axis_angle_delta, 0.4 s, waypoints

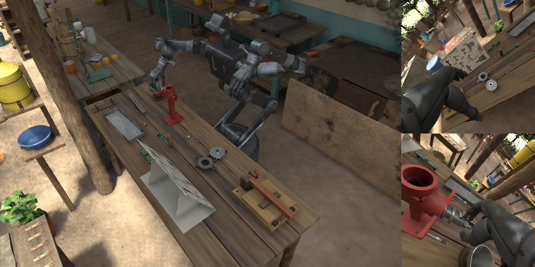R 513 -130 199, 0 0 -100, 100 1 0, 36, tips 16 22 124, 24 72 125, 6 73 125, -10 40 66, -21 39 59. L 352 455 397, 0 0 -100, -100 0 0, 96, tips 15 12 123, 21 -106 124, 4 -106 125, -13 -107 122, -28 -104 102. Base. Camera 1164 1314 1171, -41 -62 -67, -81 59 -5

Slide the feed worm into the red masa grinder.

right position: 0.0 0.0 0.0; gripper: 3.4; thumb: 0.0 0.0 0.0; index: 0.0 -0.1 0.0; middle: 0.0 -0.3 0.0; ring: -0.1 0.0 0.0; little: 0.0 -0.1 0.0
left position: 0.0 0.0 0.0
base: 0.0 0.0 0.0
